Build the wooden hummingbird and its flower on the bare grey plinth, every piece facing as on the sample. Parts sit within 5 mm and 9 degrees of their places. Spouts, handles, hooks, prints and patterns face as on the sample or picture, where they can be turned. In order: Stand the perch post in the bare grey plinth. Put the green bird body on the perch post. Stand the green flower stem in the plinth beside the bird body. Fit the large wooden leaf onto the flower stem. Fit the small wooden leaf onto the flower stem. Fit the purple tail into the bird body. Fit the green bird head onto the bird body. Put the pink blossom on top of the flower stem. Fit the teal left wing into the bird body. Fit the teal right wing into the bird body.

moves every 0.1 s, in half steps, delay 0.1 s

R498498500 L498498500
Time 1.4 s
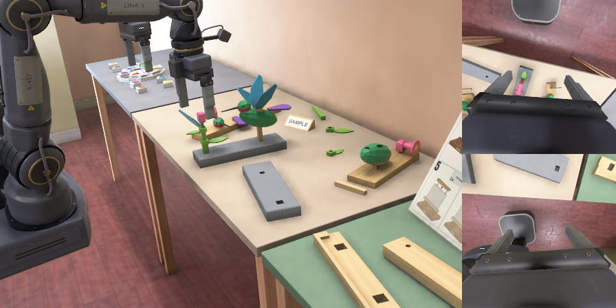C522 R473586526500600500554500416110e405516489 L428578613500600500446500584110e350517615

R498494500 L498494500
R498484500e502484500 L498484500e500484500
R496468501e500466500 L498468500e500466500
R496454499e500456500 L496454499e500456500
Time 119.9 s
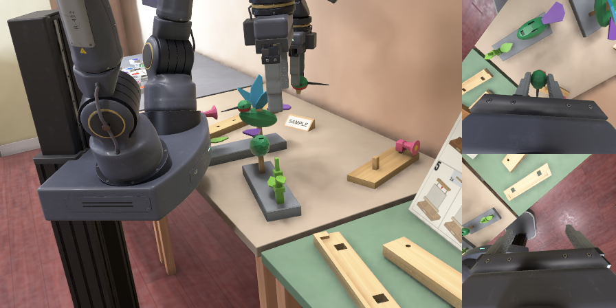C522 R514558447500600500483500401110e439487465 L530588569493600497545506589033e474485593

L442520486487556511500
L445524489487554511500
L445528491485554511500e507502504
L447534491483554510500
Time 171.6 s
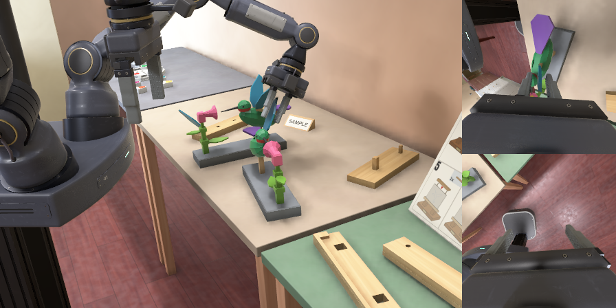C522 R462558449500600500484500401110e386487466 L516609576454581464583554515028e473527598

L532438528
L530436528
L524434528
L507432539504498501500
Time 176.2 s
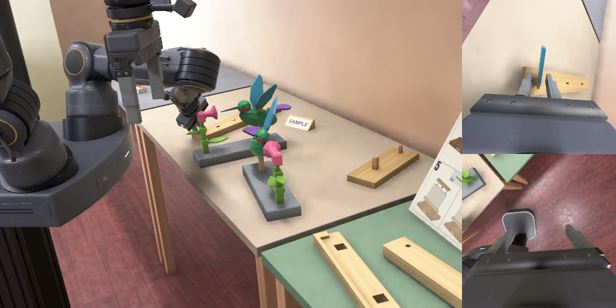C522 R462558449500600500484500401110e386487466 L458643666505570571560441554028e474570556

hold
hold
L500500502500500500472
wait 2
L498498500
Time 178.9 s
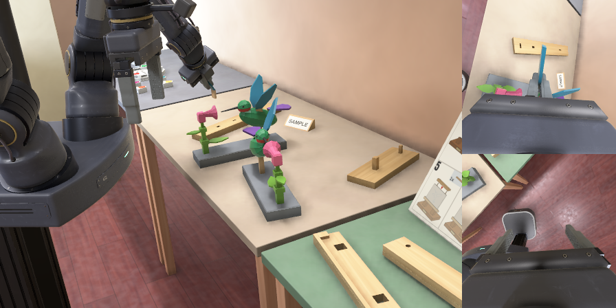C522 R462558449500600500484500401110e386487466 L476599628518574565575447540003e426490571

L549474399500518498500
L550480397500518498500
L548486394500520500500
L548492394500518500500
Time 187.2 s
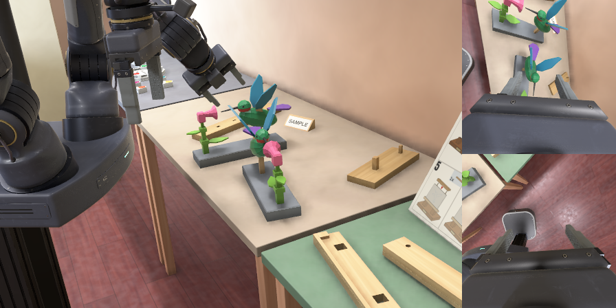C522 R462558449500600500484500401110e386487466 L491586557536572559582445516069e417495554

hold
hold
hold
hold
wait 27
done
